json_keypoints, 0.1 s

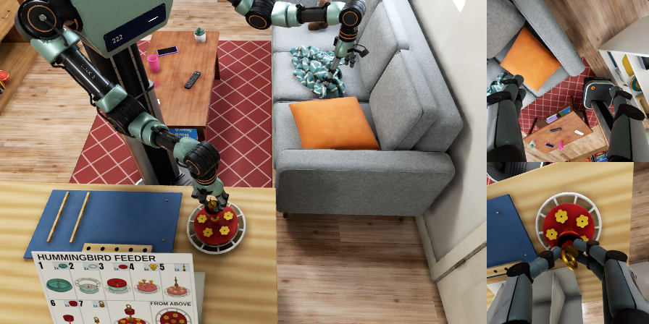R 593 -180 173, 0 0 -100, 88 48 0, 17, tips 0 -17 144, 12 16 146, -12 18 146. L 599 485 276, 0 0 -100, 0 -100 0, 126, tips 0 75 145, 12 -74 147, -12 -74 147. Base. Camera 1045 -492 1111, -42 43 -80, 74 67 -3
{"right": {"points": [593.2, -180.4, 292.7, 576.7, -188.9, 172.7, 609.4, -171.1, 172.7], "thumb": [0.0, -17.4, 144.5], "index": [11.5, 16.0, 145.7], "middle": [-11.5, 17.8, 146.0]}, "left": {"points": [599.1, 485.0, 395.7, 599.3, 412.3, 275.5, 598.9, 558.4, 275.9], "thumb": [0.0, 75.1, 145.5], "index": [11.5, -74.1, 146.5], "middle": [-11.5, -74.1, 146.5]}, "base": [0.0, 0.0, 0.000]}

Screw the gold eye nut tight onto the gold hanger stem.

{"right": {"points": [593.3, -178.7, 292.8, 581.6, -179.5, 172.8, 604.0, -178.5, 172.7], "thumb": [0.0, -0.4, 137.5], "index": [11.5, 3.9, 141.7], "middle": [-11.5, 2.7, 140.8]}, "left": {"points": [598.7, 484.9, 395.8, 599.2, 412.2, 275.6, 598.5, 558.3, 276.1]}}
